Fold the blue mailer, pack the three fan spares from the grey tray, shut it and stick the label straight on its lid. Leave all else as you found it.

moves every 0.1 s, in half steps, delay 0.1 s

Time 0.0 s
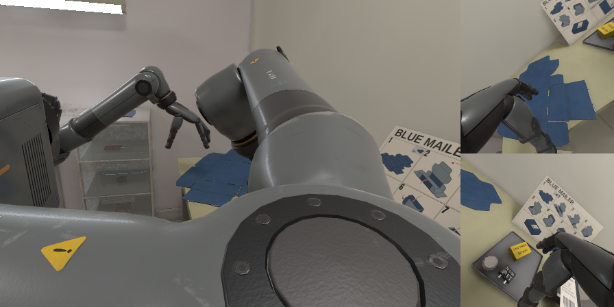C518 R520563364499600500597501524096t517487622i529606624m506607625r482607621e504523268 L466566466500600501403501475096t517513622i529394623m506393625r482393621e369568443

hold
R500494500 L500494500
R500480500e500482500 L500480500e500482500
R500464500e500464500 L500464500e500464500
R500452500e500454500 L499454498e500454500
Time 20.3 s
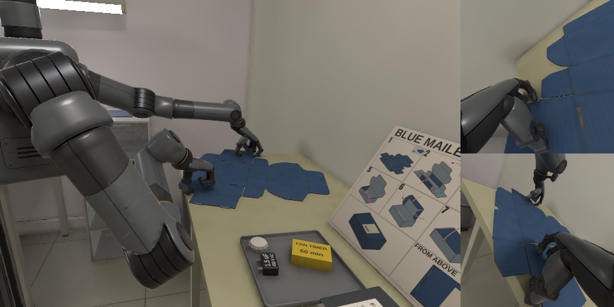C518 R477602456510599510574486566029t518515608i527578609m506544575r487540567e471577349 L518601544488599496407488467029t517485608i527422609m506456575r487460567e421542501

R532504469499496498500e516482459 L458502509
R533504471499496498500 L457502507
R534504473500496500500 L455502504
R535504475500496500500 L455502504
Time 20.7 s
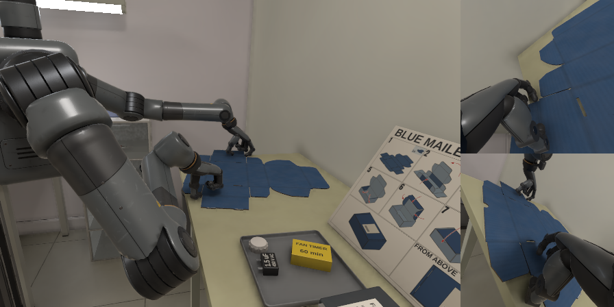C518 R484602450510599510572486568029t518515608i527578609m506544575r487540567e474573341 L509601545489599496407488467029t517485608i527422609m506456575r487460567e409546507

R535504475499496498500t498499500 L454502502
R535504477499496498500 L456502501
R536504478500496500500 L455502499
R535504481500496500500 L454502497
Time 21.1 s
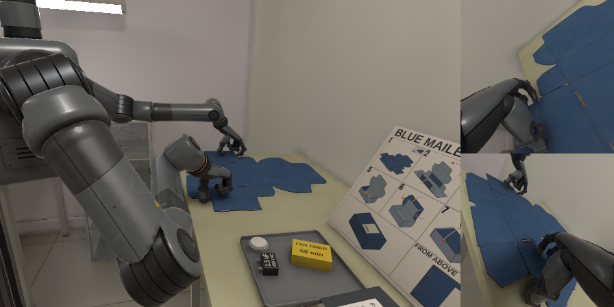C518 R491602445509599510570486570029t517515608i527578609m506544575r487540567e476570334 L500601544489599496407488467029t517485608i527422609m506456575r487460567e398549510

R535504481500496500500 L452502496
R536504483499496498500 L454502495
R535502485499496498500 L455502493
R536502487500496500500e512478483 L454502491
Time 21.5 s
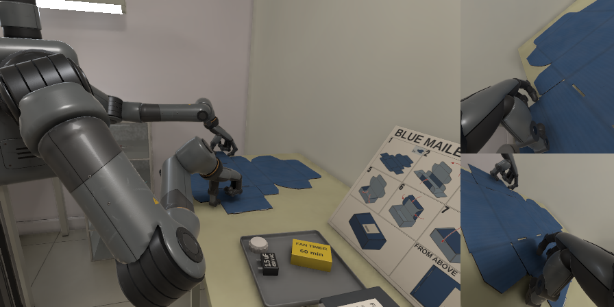C518 R498602442509599510568487572029t517515608i527578609m506544575r487540567e477566329 L490601543489599496407488467029t517485608i527422609m506456575r487460567e388551513

R537502489500496500500e512476483 L454502491i500501500
R535502490t500500501e509480487 L453502489
R534502493502496499500 L454502487
R535502494 L455502484
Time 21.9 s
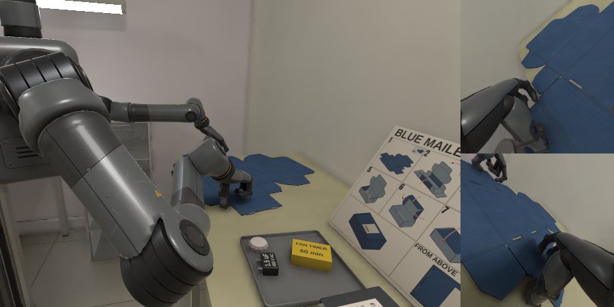C518 R505602440509599510566487574030t517515608i527578609m506544575r487540567e480561326 L480601540489599496407488467029t517485608i527422609m506456575r487460567e377552514

R533504495499496498500 L457502485
R521504499 L473502491
hold
Rt500500499
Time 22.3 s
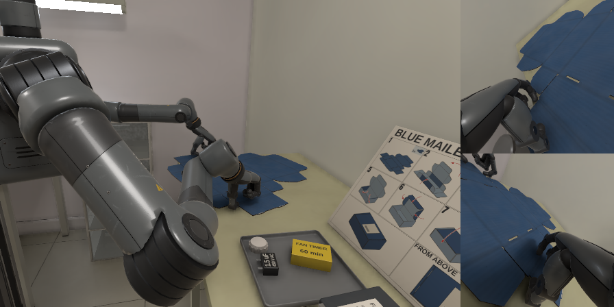C518 R510602439509599510564487575029t517515608i527578609m506544575r487540567e482559325 L473601537489599496406488467029t517485608i527423609m506456575r487460567e368552513

R502504499 Li500500501
R502500499t500496503i500503503 L499498503
R501478502500498500500t500489512i501509511 L498486501
R499456507500494500500t500483516i501510515 L496472497502498499500
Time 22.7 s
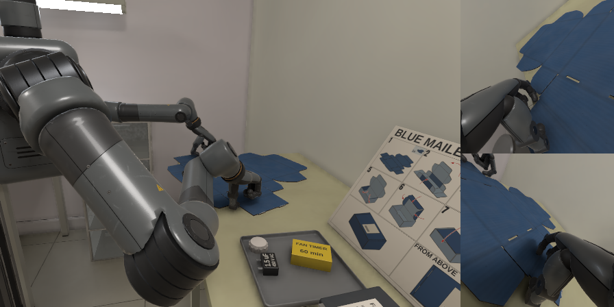C518 R511601439509599510564487575032t517514609i527579611m506544575r487540567e482559325 L473600537488599496407487467029t517485608i527423609m506456575r487460567e368552514

R494458520499484498500t500482511i501515511 L495466489503498496500
R491472533497474499500t500485504i501516505 L492470479504496494500
R490486540495470498500t500489499i501514500 L489478468505494491500i500500499
R489492543495466498500t500493499i501508499 L484486457506494490500
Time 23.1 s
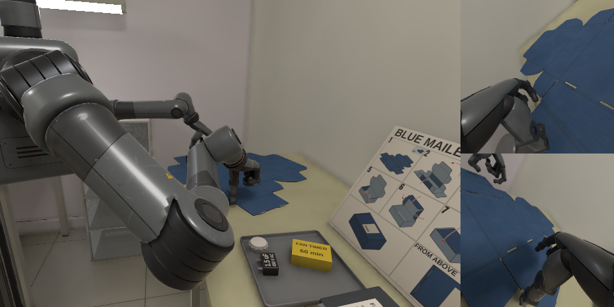C518 R510594444508599510553487584064t517492623i529601625m506544575r487540567e486555327 L472594534492600498407491464029t517485608i527423610m506456575r487460567e365550514

R488492545496464497500t500496499 L482488449507492488500
R488490545497466499500 L481490445508492485500
R490492545496466500500 L478494440508492485500
R489494543495466498500 L480496439507492486500
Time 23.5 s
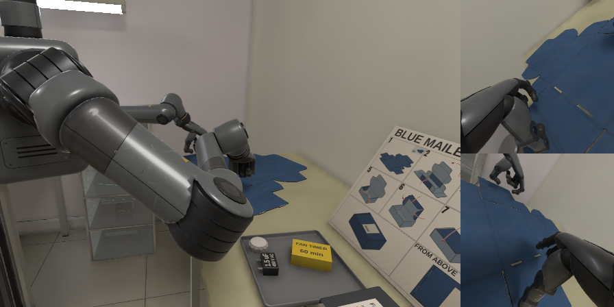C518 R507592454507599508529490595071t517487622i529605624m506544575r487540567e492551335 L468592522502600504409503459029t517485608i527423609m506456575r487460567e356553511

R490492545496464497500 L481498441507492486500
R488492545496464497500 L479498441508492485500
R490492545495466498500 L478496440508490485500
R489492543495466498500 L478496440508490485500
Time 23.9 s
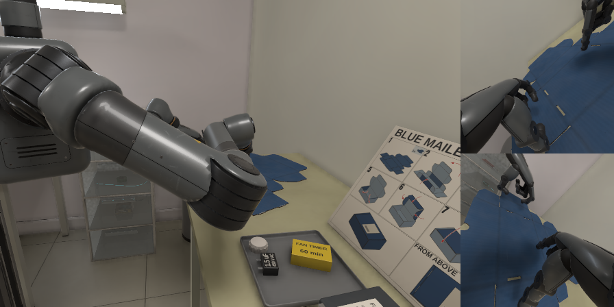C518 R505591463507600506503493600071t517487622i529605624m506544575r487540567e498546345 L464591509513599510413516454029t517485608i527423609m506456575r487460567e348558504

R489492543495466498500 L481496441508492485500
R489492543495464498500 L481496441508492485500e475524461
R490492545496464497500 L480498443507492486500e475524461
R490492545497466499500 L481502445507492486500e476524458
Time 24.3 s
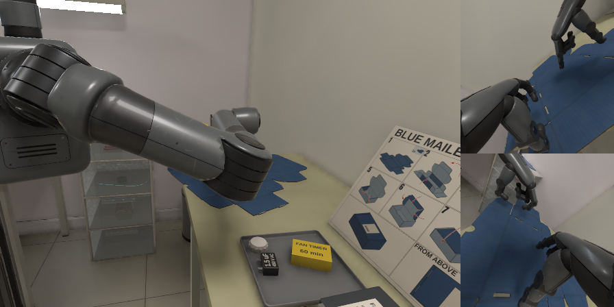C518 R503589473507600504476498597071t517487622i529605624m506544575r487540567e501541357 L460590496523596517419529450029t517485608i527423609m506456575r487460567e342565495

R489494543495466498500 L482510453506494488500
R490500540495468498500 L483520464505496491500
R491526528497478499500 L486530476
R496548515500488500500e491510524 L487534482501498497500
